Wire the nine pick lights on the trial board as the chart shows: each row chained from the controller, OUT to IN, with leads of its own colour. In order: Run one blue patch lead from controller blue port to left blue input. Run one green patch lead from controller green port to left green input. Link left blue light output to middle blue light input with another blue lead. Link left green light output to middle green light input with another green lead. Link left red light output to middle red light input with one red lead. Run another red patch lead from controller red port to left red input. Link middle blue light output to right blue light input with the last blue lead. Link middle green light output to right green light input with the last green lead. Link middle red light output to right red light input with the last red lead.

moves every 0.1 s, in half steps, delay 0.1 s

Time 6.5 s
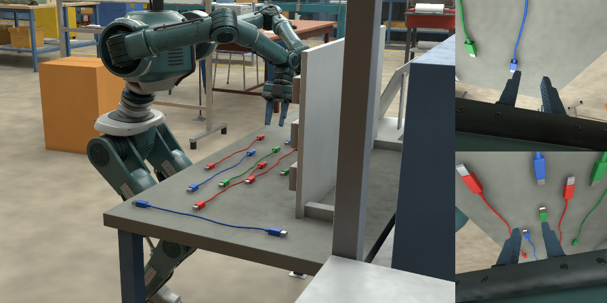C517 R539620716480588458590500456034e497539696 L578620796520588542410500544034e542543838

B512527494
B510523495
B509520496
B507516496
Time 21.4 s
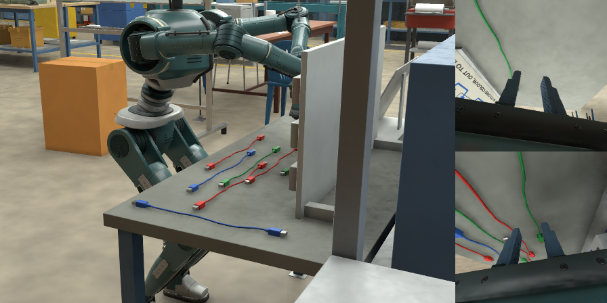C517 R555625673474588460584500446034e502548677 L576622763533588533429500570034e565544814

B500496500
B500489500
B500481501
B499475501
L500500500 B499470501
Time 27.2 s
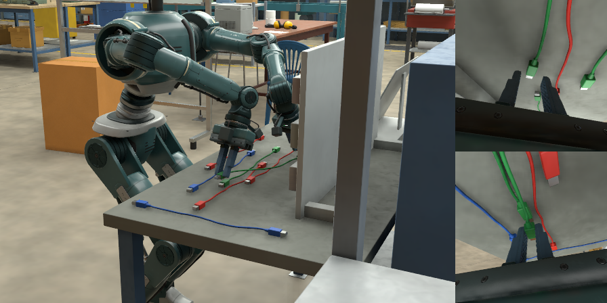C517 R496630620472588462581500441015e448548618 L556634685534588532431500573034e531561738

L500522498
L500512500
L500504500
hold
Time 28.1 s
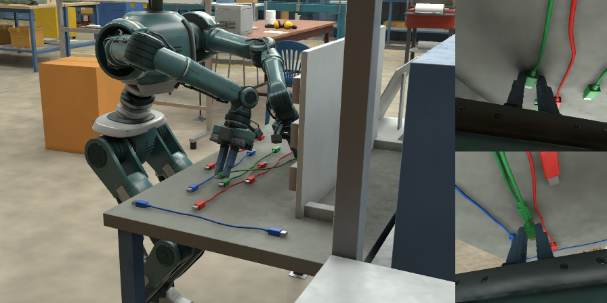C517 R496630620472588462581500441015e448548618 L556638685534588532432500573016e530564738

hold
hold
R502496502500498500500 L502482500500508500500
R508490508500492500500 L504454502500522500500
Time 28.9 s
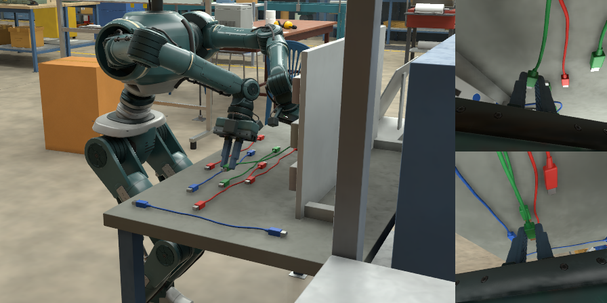C517 R501625625478588458589500454015e451546619 L560626688541588524449500586015e536555745

R548456546500460500500 L530456535500528500500
R548456546500460500500 L529458533502526500500
R548456546500462500500 L529458533502526500500
R548458548502462500500 L529456533500526500500
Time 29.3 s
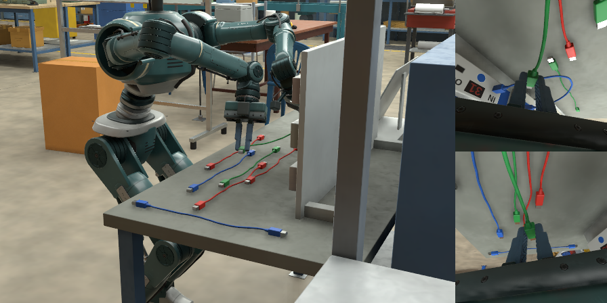C517 R511616635491588453598500482015e456541622 L566617695545588515467500594015e543546757

R548458548502462500500e525472523 L529456533500526500500
R550458550500460500500 L527458531500526500500
R552462552500460500500 L527462531500526500500
R554466556500462500500 L527464531500526500500
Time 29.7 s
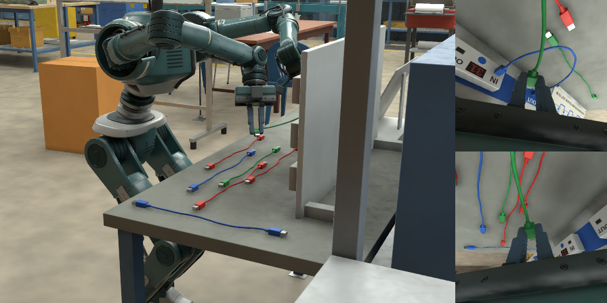C517 R521607646504588453599501511015e462535627 L572608702547588506486501599015e547540770

R555468558500462498500 L527470533502526500500
R557470560500462498500 L527472531502524500500
R559474560500462500500 L525476531500524500500
R561480561500460500500 L525478531500524500500
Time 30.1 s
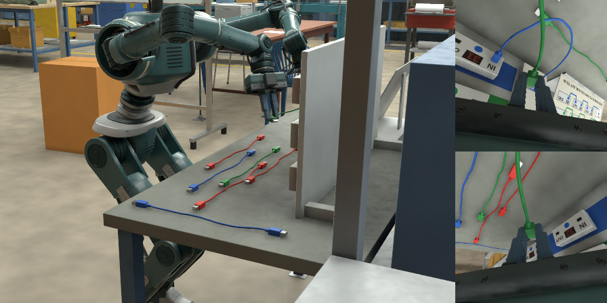C517 R533600658518588456593500537015e468532633 L578601708547588498505500600015e548536782

R561484563500460500500 L525482531500522500500
R561484565502460500500 L525482531500522500500
R561484567502462500500 L523484529500522500500
R563484567500462498500 L523484529500522500500
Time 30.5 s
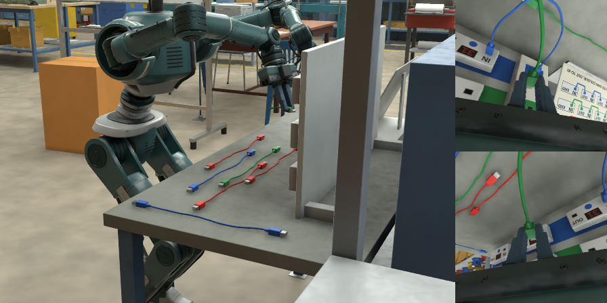C517 R546596672529588463578501562015e476532640 L583597715546588490522500598015e549536793

R563486567500460498500e534498543 L523486529500522500500
R563486567500460498500 L523486529500522500500
R566486555500464498500 L531488517500522500500
R573490529500468500500 L542490496500522500500
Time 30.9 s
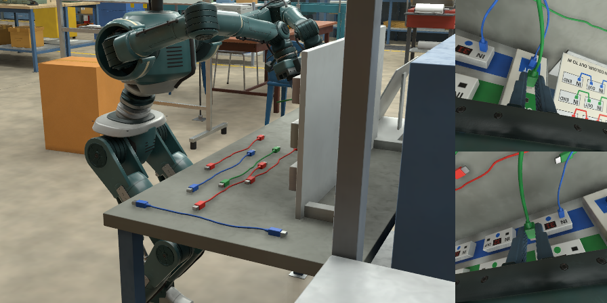C517 R559593686538588472557501582015e483532649 L588594721544588482537500593015e548536803

R560494507502478500500 L540496488500516500500
R530500499502490498500 L522498491
hold
hold
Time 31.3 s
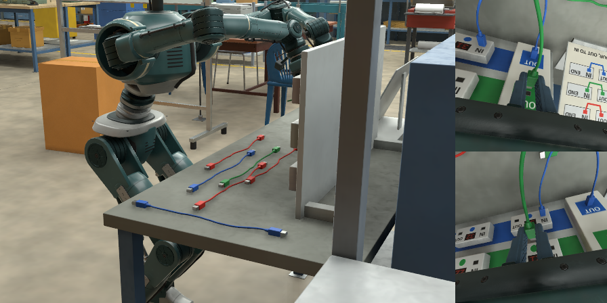C517 R569593688542588478546500589015e487535654 L594594719542588478546501589015e548538803

hold
hold
L514502497502502500500
L526502493504504500500
L528502491
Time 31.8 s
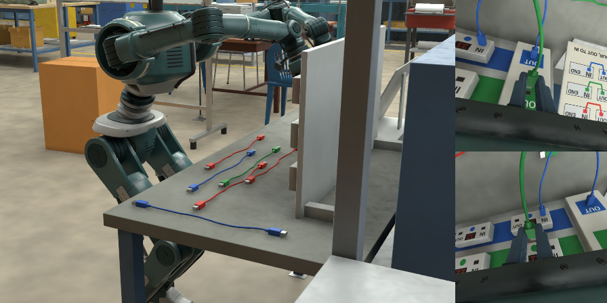C517 R569592688542588478546500589015e487535654 L596594719542588478547500588015e549538801

L520500491
L518500491
L518500489
L520500489
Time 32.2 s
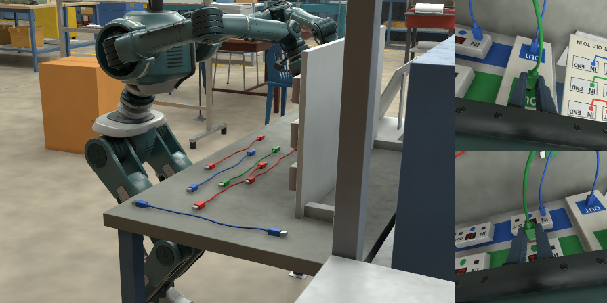C517 R569592688542588478546500589015e487535654 L600594717541589479547499588015e549539799

L520500489
L523502487
L523502487
hold
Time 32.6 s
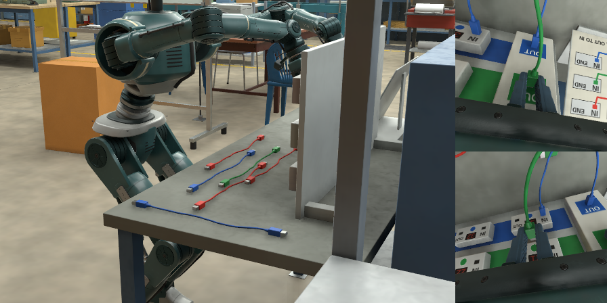C517 R568592688542588478546500589015e487535654 L603594716541589479547499588015e550540795

L514502493
L506502498
L498502502
L496502502
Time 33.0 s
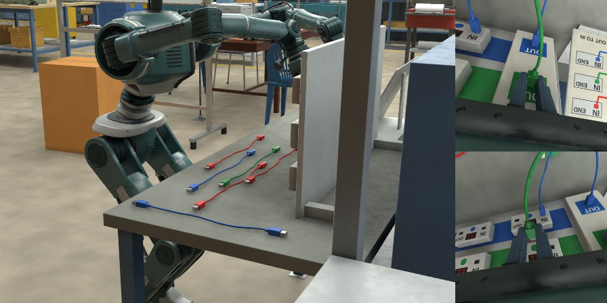C517 R568592688542588478546500589015e487535654 L603594716541589479547499588015e550539796

hold
hold
L496502500500500502519
hold
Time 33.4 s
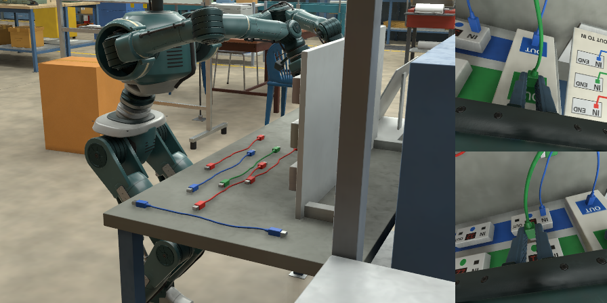C517 R569593688542588478547500589015e487535654 L603594716542588479547499588015e550539796

hold
hold
R504500502 L498496502e498492500
R518500507 L490478506e494482508
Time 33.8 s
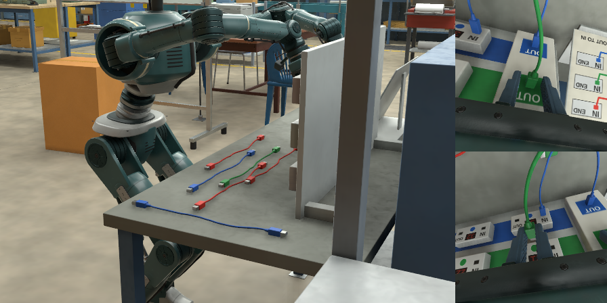C517 R569592688542588478546500589015e487535654 L603594716541589479547499588034e550539796

R533500515 L479458515
R539500514 L467454535
R539502512 L458460552498500500500
R536502502 L455466564
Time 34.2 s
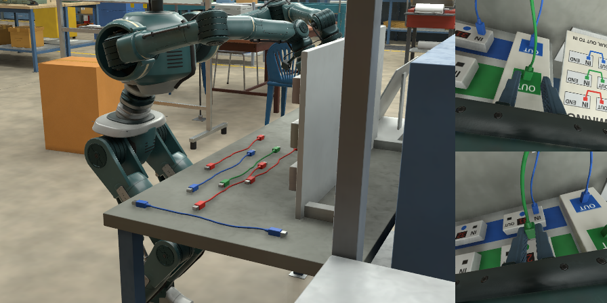C517 R576593691541588478547500589015e491538661 L597585722542588478547500588034e547534805

R530500497 L457472564498498500500
R518500495500500500500 L472482539
L489494515
hold
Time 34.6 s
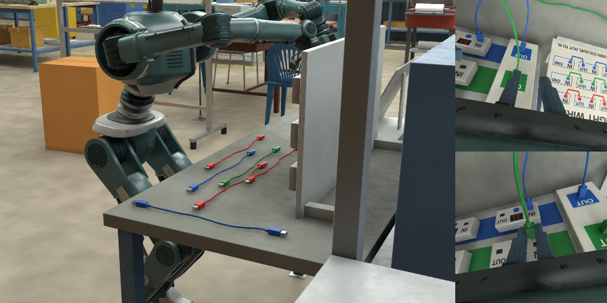C517 R580593690541588478546500589015e493540665 L590581731542588478546500589034e544534815

hold
R510500496498500500500
R520500491496500500500
R522500489
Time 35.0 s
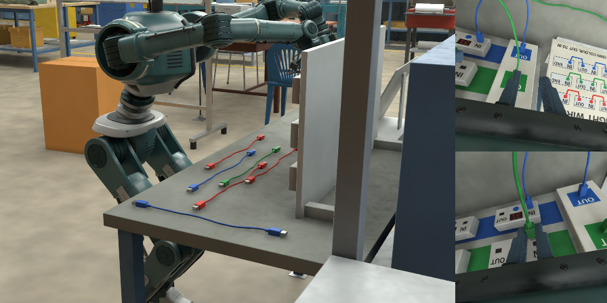C517 R582593690541588477546501589015e494540667 L590581731542588478546500589034e544534815

R518500491
R518500491
R520500489
R520500489
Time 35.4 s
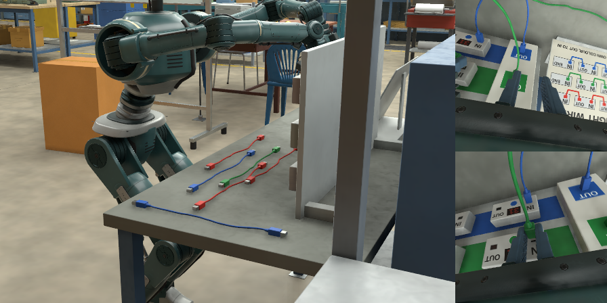C517 R586593688541588477546502589015e495542670 L590581731542588478546500589034e544534815

R520500489
R523500487498500498500
R523500487
R521502487
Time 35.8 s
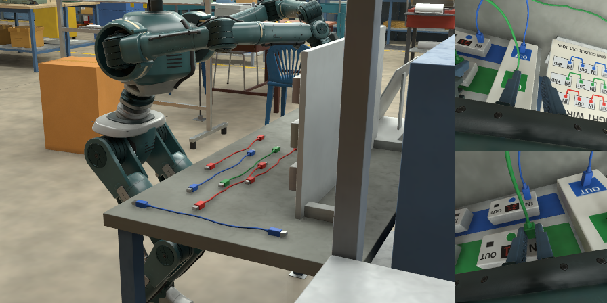C517 R589592686540589477546502589015e496544674 L590581731542588478546500589034e544534815

R514500491
R506500496
R498500500
R496500500
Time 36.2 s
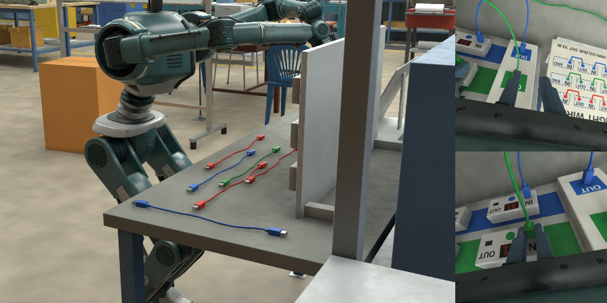C517 R589593686541588476546502589015e496543673 L590581731542588478546500589034e544534815

hold
hold
R498500502500500500519
hold
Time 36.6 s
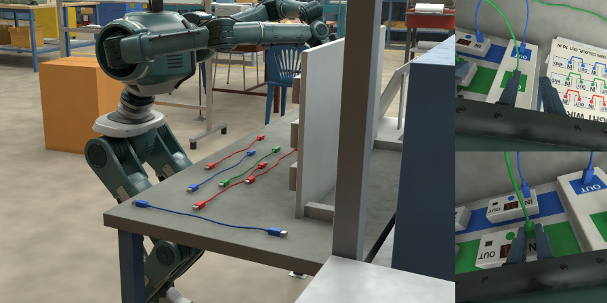C517 R589593686542588476546502589015e496543672 L590581731542588478546500589034e544534815

hold
R498500498
R496496500 L498502500500498500500
R480478503500504500500 L480510497500486500500
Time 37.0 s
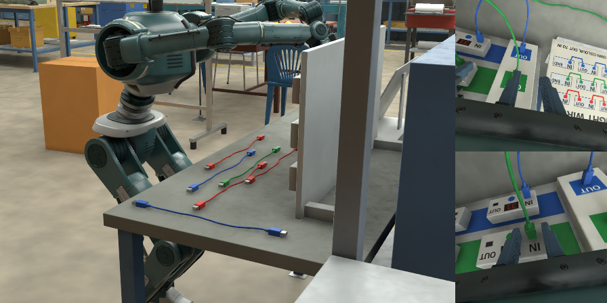C517 R588593686542588476546502589034e496543671 L590581731542588478546500589034e544534815

R462462504500508500500 L460518494500472500500
R439480481500520500500 L448522496500464500500
R422514457502532502500 L448524502500464500500e499482482
R418534443502536502500 L450526506500464502500e499482480
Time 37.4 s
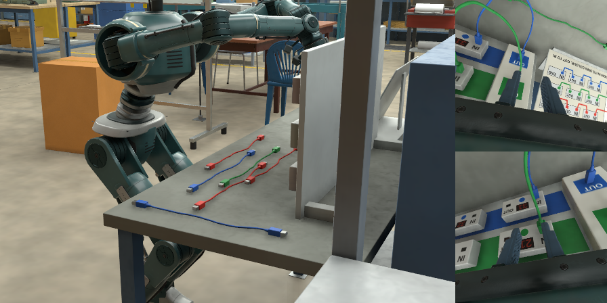C517 R577589683539588471558502582034e491536661 L581586730546588488525501597034e545531812

R418536443500538500500 L450524506500464502500e503490474
R416536448500540500500 L450526504500464500500
R418534449500540500500 L452528504500464500500
R418534451500538502500 L454532502500464502500
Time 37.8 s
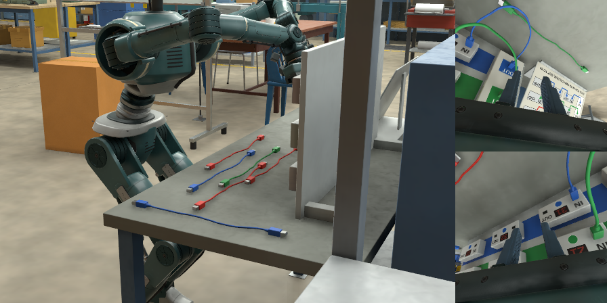C517 R561596673531587463576501565034e485535651 L572590731547588499502501600034e545530808

R420534453502538502500 L454534500500464502500
R420534455502538502500 L454536500500464500500
R420532457500538502500 L456536498500464500500
R420532461500538502500 L458538496500464502500
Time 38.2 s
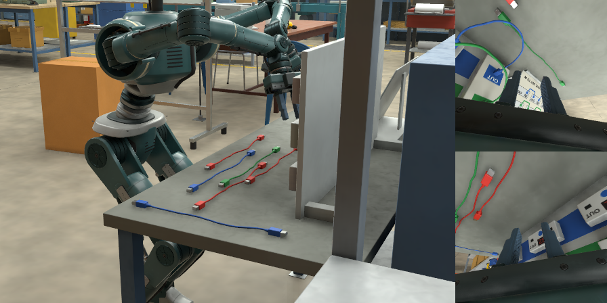C517 R544603663520588456591500542034e478535642 L562597732546588511476501597034e547530799

R422532465500538500500e473504471 L458540494500464502500
R422534465500540500500e473502473 L458542492500464500500
R423532467500540500500 L460542492500464500500
R423532471500538502500 L460542490500464500500
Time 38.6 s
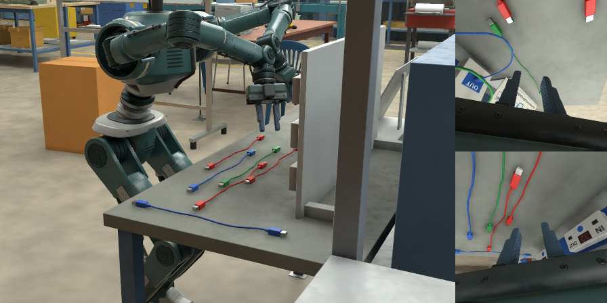C517 R526610654506588452599500512034e471536633 L552607730540588524448500586034e548534786

R423532473500538502500 L457544486500464502500
R425532473502538500500 L457544484500464502500
R425532473500538500500 L455544484500464500500e494522446
R425534475500538500500 L453544484500464500500e492526446
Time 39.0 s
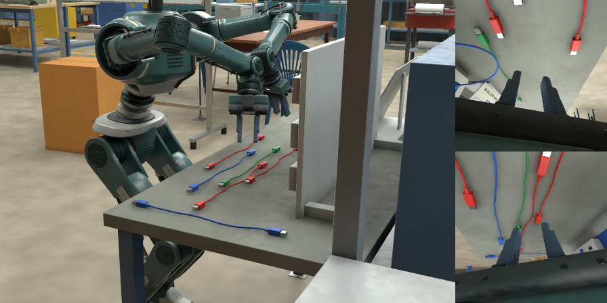C517 R510617649493588453599500484034e464540627 L543616727532588534428500569034e548540774

R423534477500538500500 L453546482500464500500
R423536475500538502500 L451546480498464500500
R427534477500536502500 L453542482498468500500
R453522486500522500500 L470526489500480500500
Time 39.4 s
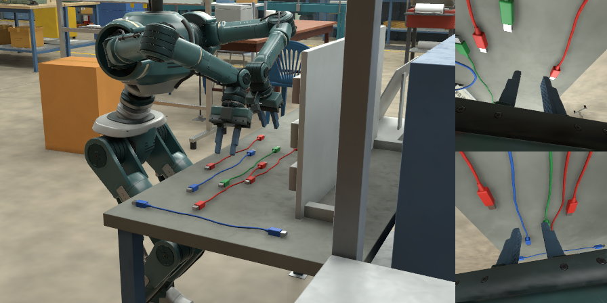C517 R494625644480588457591500458034e455544621 L533625723523588541412500548034e546547765

R484506495500508500500 L490510494500492500500
hold
hold
R500500500
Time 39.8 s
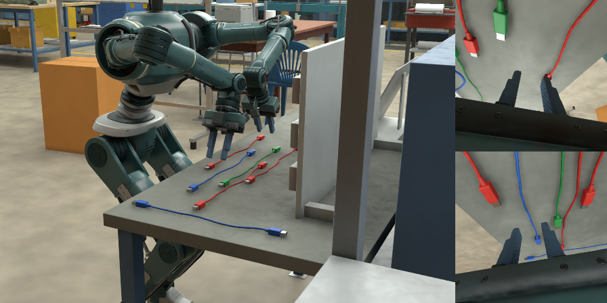C517 R492625643479588458589500455034e454545620 L531627722521588542411500545034e546548763

hold
B500499500
B500494500
B500486500
B501478500
B501473499
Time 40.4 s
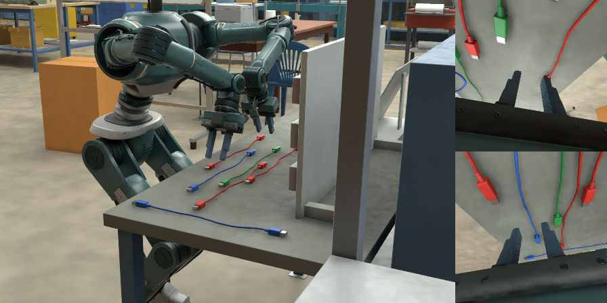C517 R491625641478588457589500455034e453545618 L530627720521588541411500545034e545548761

L500500500 B501469499
B501466499
B501466500
B501467500
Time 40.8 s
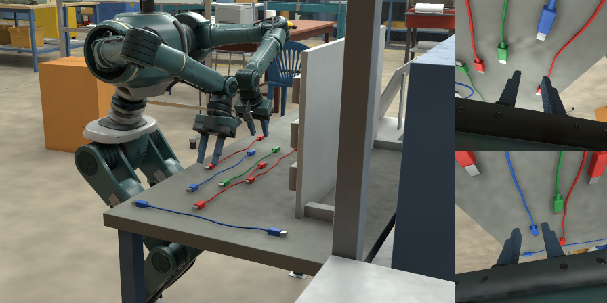C517 R484625627478588458589500455034e445545603 L524627707521588542411500545034e538548746

B501470499
B501474499
B501481500
B500488500
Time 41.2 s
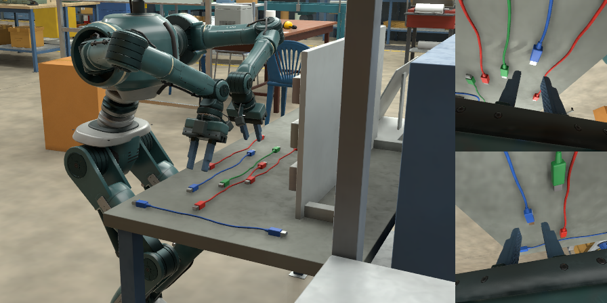C517 R479625617478588458589500454034e441545595 L519627696522588542411500546034e534548738

hold
hold
hold
hold
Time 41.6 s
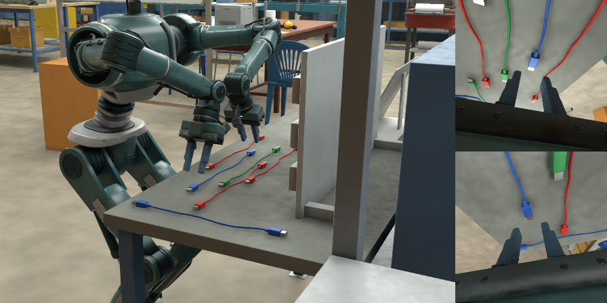C517 R478625615478588458589500454034e440545592 L518627694522588542411500546034e533548735

hold
R498524500 L500522502500502500500
R496546500 L500544502
R496552500 L500550502500502500500
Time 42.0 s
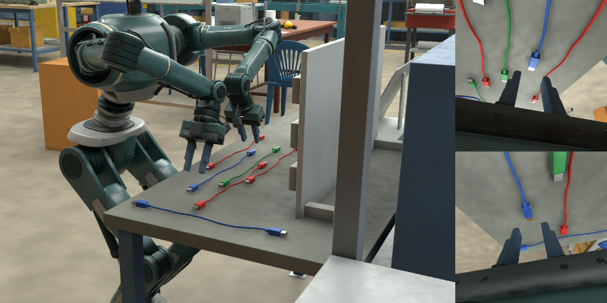C517 R478627615479588458589500454034e440546592 L518628694522588541411500546034e533549735

R500542500 L500538500
R500528500 L500526500
R500518502 L500516500
R500508500
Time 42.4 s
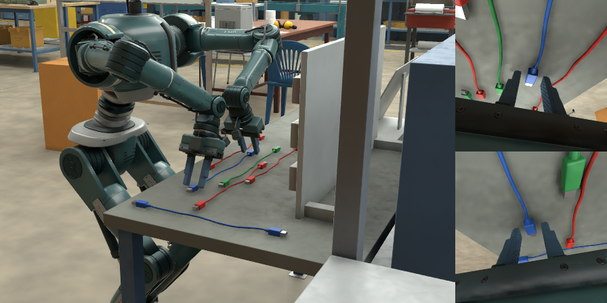C517 R477636615478588458589500454034e443551593 L518637694522588541412500547034e532554733

R500502500
L500500500
hold
R500500500500500500466 L500500500500500500466
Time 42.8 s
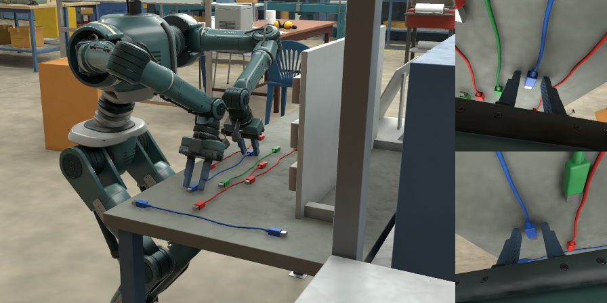C517 R477637615478588458589500455034e443551593 L518638694522588541412500547034e532555733

hold
hold
hold
hold
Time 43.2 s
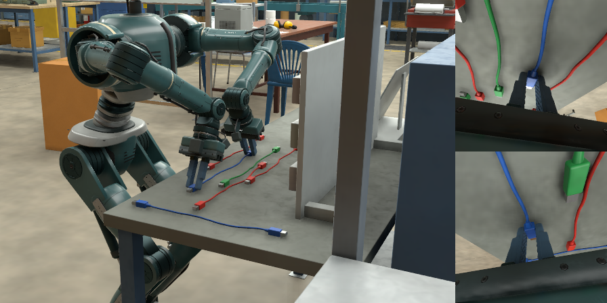C517 R477637615478588458589500455016e443551593 L518638694522588541412500547015e532555733

hold
R500496500 L500496500500504500500
R502478500500488500500 L502480500500516500500
R506462500500476500500 L506464498500528500500
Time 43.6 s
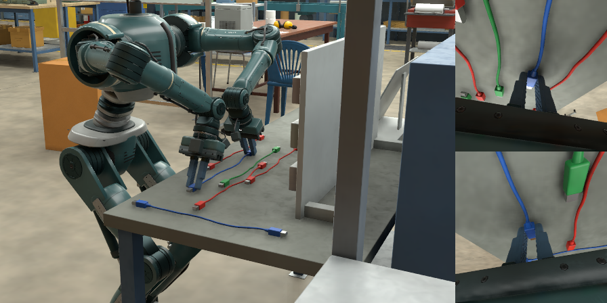C517 R477636615479588457589500455015e443551593 L518637694523588541413500549015e532554733

R518460503500468500500 L518464497500536500500
R532470509500464500500 L532472497502536500500
R547480514500464500500 L546480494502536500500
R553486518500464500500 L550486492500536500500
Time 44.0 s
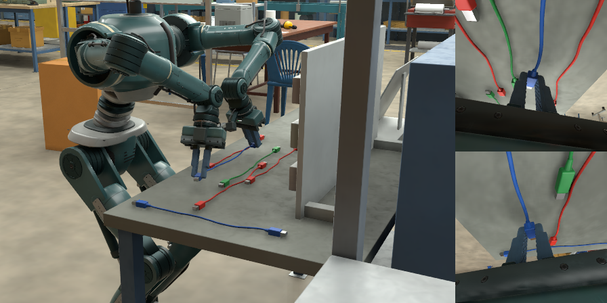C517 R483629616491588453598500481015e443546594 L524630693533588533430500571015e533548737

R555490520500464500500 L550488490500536498500
R555490520500462500500e529488519 L550490490500536498500
R555490522500462500500e527484519 L550488488500536500500
R555490522500464500500 L548488488500534500500
